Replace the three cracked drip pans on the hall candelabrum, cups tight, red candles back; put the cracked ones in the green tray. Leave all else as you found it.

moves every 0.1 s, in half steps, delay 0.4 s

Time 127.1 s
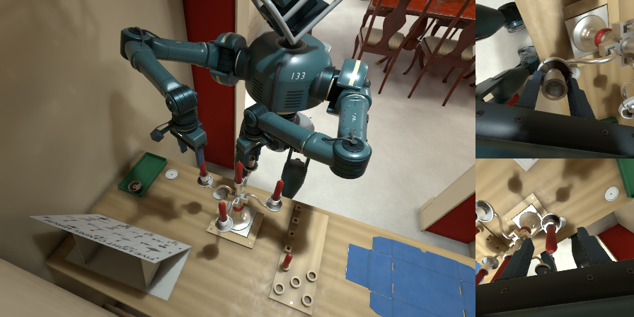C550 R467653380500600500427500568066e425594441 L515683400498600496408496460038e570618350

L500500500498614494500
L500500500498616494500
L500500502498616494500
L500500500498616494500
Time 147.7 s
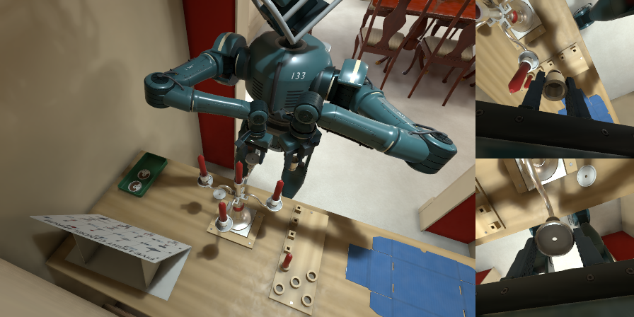C550 R516683402498600496412500547055e445613410 L544653373500600500591500541030e615612349

R496502490
R496504494
R498508498
R500510498
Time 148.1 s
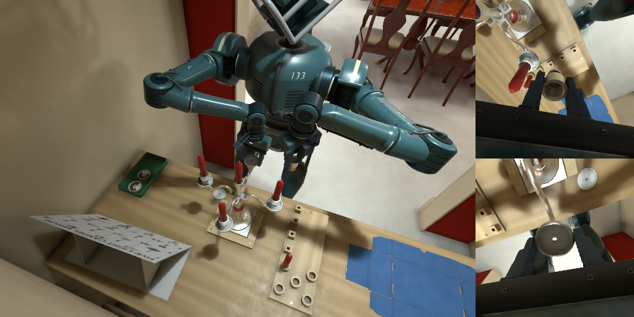C550 R515684400498600496412500547055e444613411 L544653373500600500591500541030e615612349

R500512500e502502498
R500512500e504500498
R500510500
R500510500
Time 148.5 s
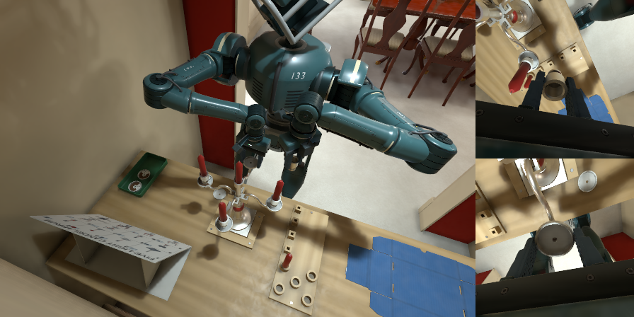C550 R515685399498600496412500547055e444614411 L544653373500600500591500541030e615612349

R500512500
R500510500
hold
hold
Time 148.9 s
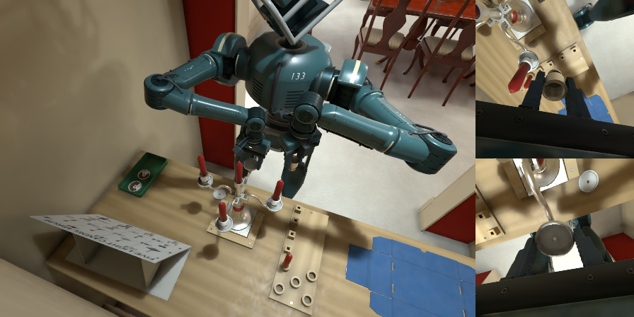C550 R515687399498600496412500547055e444615411 L544653373500600500591500541030e615612349

R498502500502500500511
hold
hold
hold
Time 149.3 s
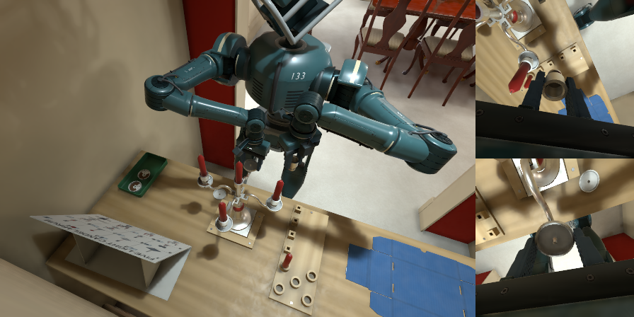C550 R515688399498600496412500547055e444615411 L544653373500600500591500541030e615612349

R502492500
R502476500
R498460502
R492448502500504500500
R472434505500510500500
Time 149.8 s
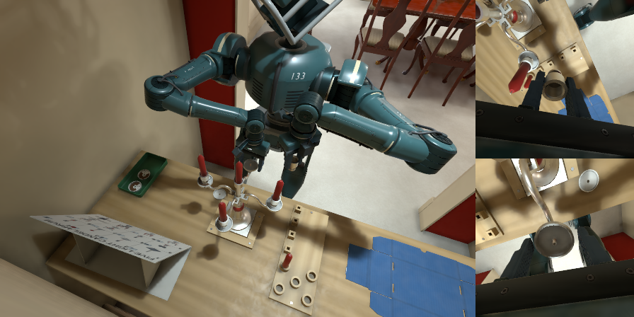C550 R515689399498600497412499547066e444615411 L544653373500600500591500541030e615612349

R442422509500516498500
R416420510500522498500
R400426508502526498500
R394438505502530500500 L492508506
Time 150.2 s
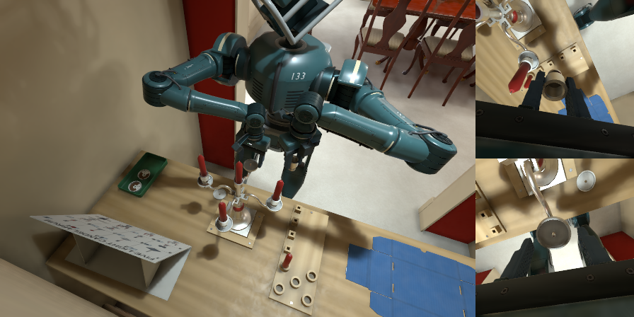C550 R514679399498600497413500549066e441609414 L544653373500600500591500541030e615612349

R388446501502532500500e441488609 L482522514500502500500
R382454499502534500500e451494609 L463538531498504500500
R380460495502534500500 L443554547498506500500
R378468491502534500500 L427564562498508502500
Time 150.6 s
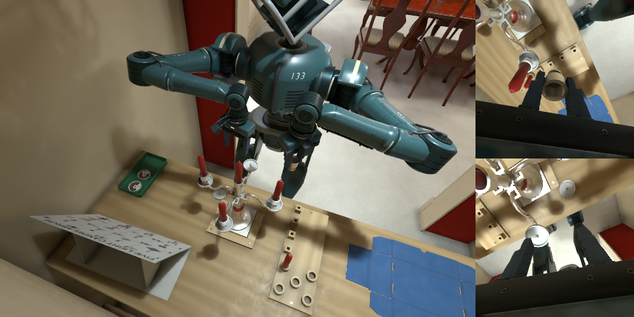C550 R496663401499600497422501563066e426604434 L544653373500600500591500541030e614612349

R374474489502534500500 L422566568498508502500
R374482487502534500500 L422564572496508502500
R372490485502532502500 L426562574496508502500
R376500485500528502500 L440552563498506502500
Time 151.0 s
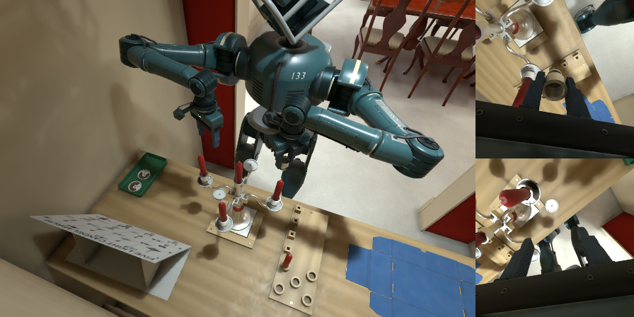C550 R472654401500600498439501579066e417604455 L535662380501600499593500538030e599616347

R378508487500524502500 L457540545500504502500
R396512488500518502500 L477526525500502502500
R424512492502512502500e500500506 L490512510
R456508495
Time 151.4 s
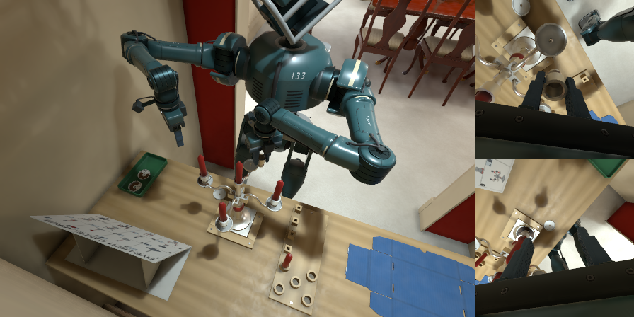C550 R445650398500600500459500591066e414608467 L520675395500600497595501532030e575622349

R480504496500502502500
hold
hold
hold
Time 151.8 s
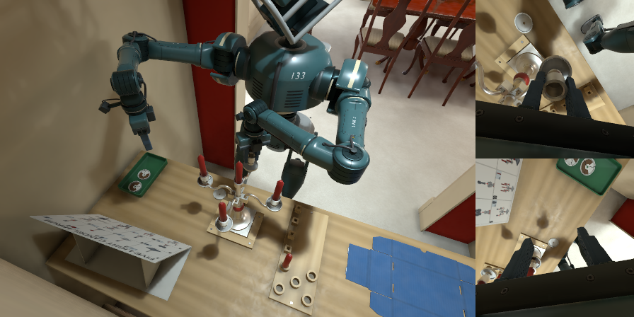C550 R426652397500600501470499596066e414609469 L515680400499600497595502531030e571624350

L502502502
L502506502
L502510502
L502512502
L500510502
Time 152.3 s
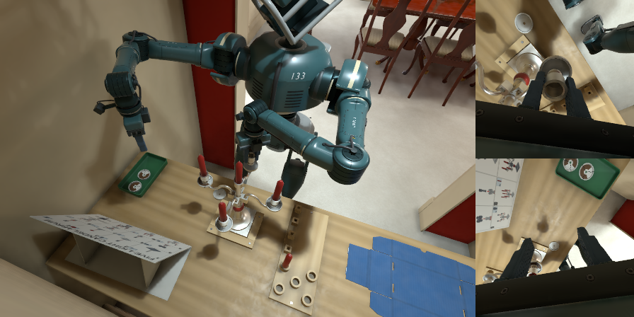C550 R425653397500600500471500596066e414609469 L515680400499600497595502531030e571624350

L498504500
L498502498
hold
L502502498
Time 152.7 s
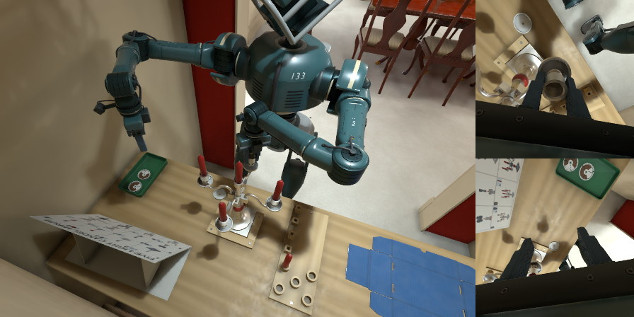C550 R425653397500600500471500596066e414609469 L516682400499600497595502531030e571625350

hold
L502504500
L500506500
L498506500
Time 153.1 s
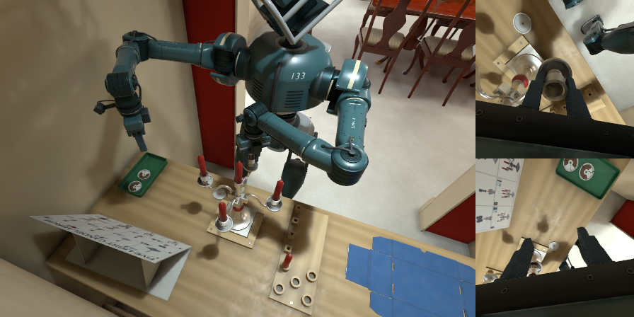C550 R425653397500600500471500596066e414609469 L515682400499600497595502531030e571625350

hold
R500500500
hold
hold
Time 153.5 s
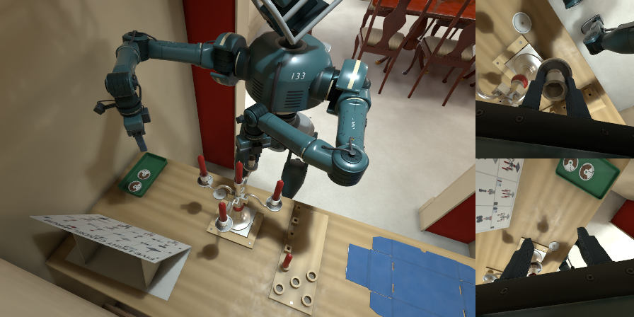C550 R425653397500600500471500596066e414609469 L516683400499600496595502531030e571626350

L500502500500548498500
L500502500498596496500
L500502500498618494500
L500502500498618494500
L500502500498618494500
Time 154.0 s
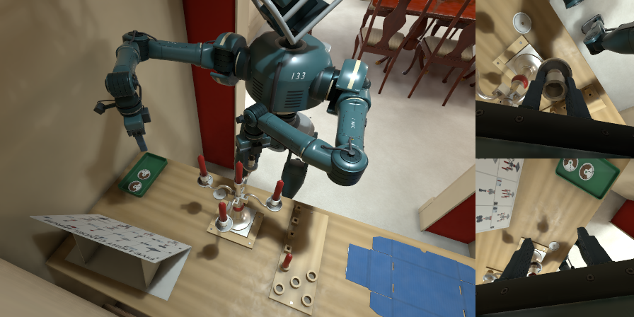C550 R425653397500600500471500596066e414609469 L515683400499600496596502529030e571625350

L500502500498618494500
L500502500500618494500
L500502500500618494500e500486498
L500502500498616494500
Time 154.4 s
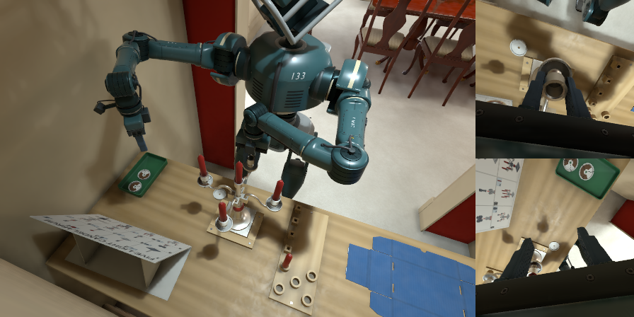C550 R425653397500600500471500596066e414609469 L515683400498600496586499448030e570623350

L500502500498618496500
L500500500498618496500
L500500500498618494500
L500500500498618494500
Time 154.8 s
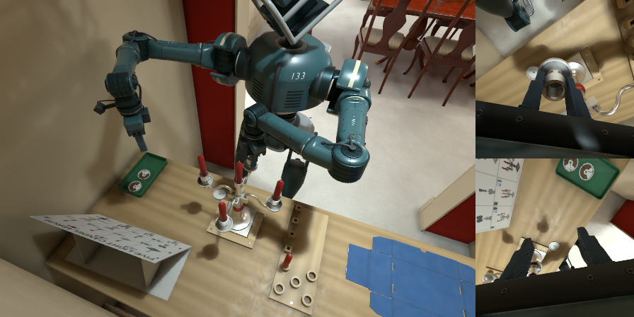C550 R425652397500600500471500596066e414609469 L515683400499600496518496402030e570621350

L500500500498618496500
L500500500498618496500
L500500500498618496500
L498500502498618496500
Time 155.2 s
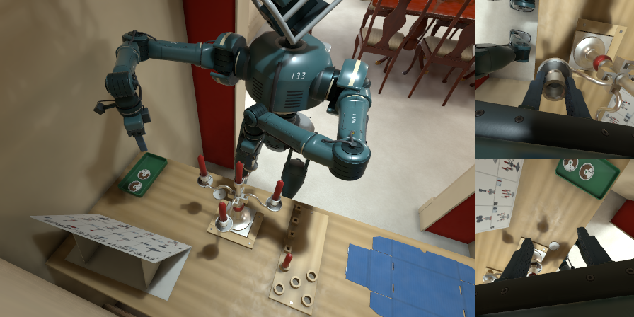C550 R425653397500600500471499596066e414609469 L515684400499600496438496422030e570619350

L500500502498618496500
L500500502498618494500
L500500502498616494500
L500500502498618496500
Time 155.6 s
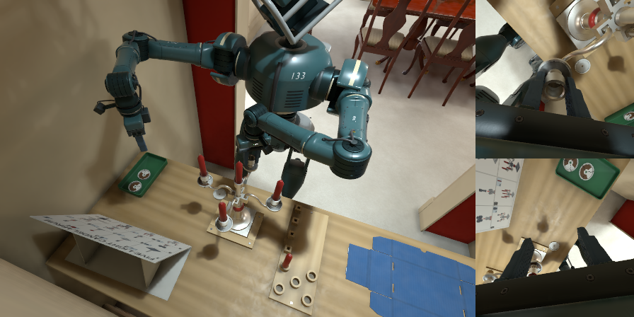C550 R425653397500600500471500596066e414609469 L515684400498600496400498495030e570618350

L500502502498620496500
L500500502498618496500
L500500500498618494500
L500500500498618494500
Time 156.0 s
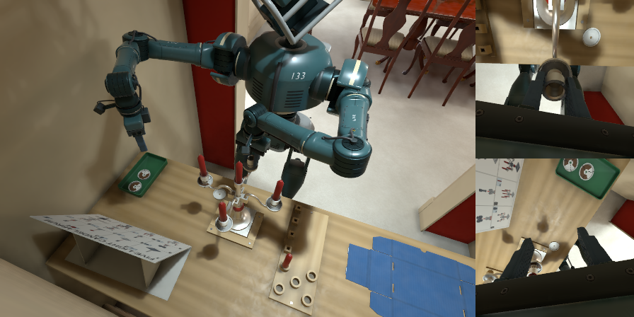C550 R425653396500600500471500596066e414609469 L515684400499600496431502572030e570617351

L500502500498610496510
L500502500500572498508
L500502500500520498500
L500500500500456502500e500494500
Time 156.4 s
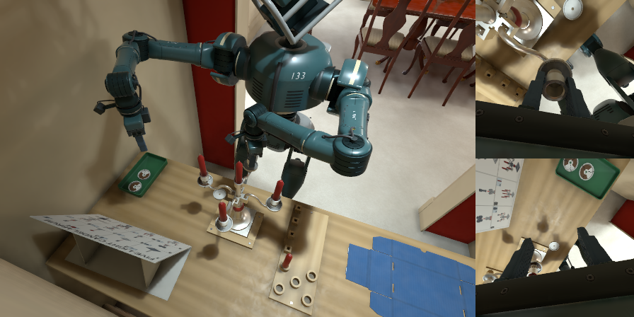C550 R425653397500600500471500596066e414609469 L515684400499600496508504600030e570615351

L500500500500406504500
L500498500502384504500
L500500500504382504500
L500500500502380506500
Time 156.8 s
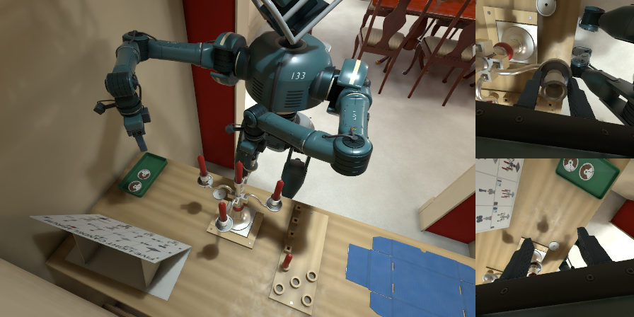C550 R425653397500600500471500596066e414609469 L515684400499600497544504590038e569615351

L500500500502380506500
L500500500502380506500
L500500500502378504500e498502500
L500500500502380504500
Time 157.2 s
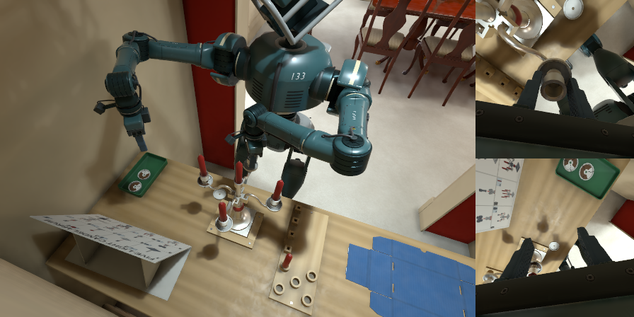C550 R425653397500600500471500596066e414609469 L515684400499600497465503594038e570616351

L500500500502382506500
L500502500502380506500
L500500500502380506500
L500500500502380504500e502502498
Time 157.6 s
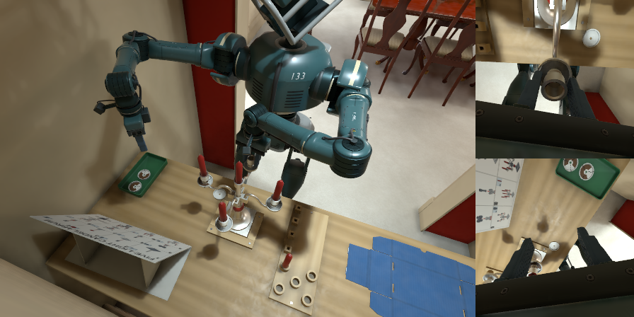C550 R425652396500600500471499596066e414609469 L515684400499600496406500533038e570617351

L500500500502382504500
L500500500502380506500
L500500500502380506500
L500500500502378506500
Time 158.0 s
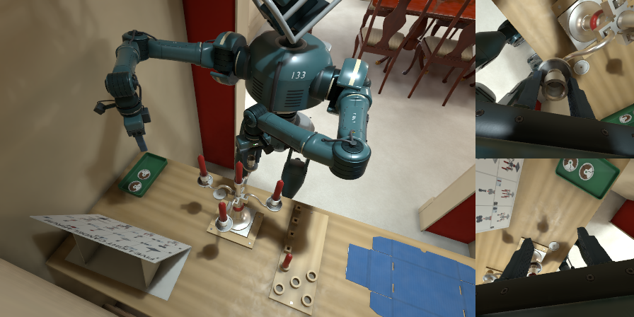C550 R425653397500600500471499596066e414609469 L515684400498600496413497451038e570619350

L500500500502380504500
L500500500502380504500e498502500
L500500500502380506500
L500500500502380506500
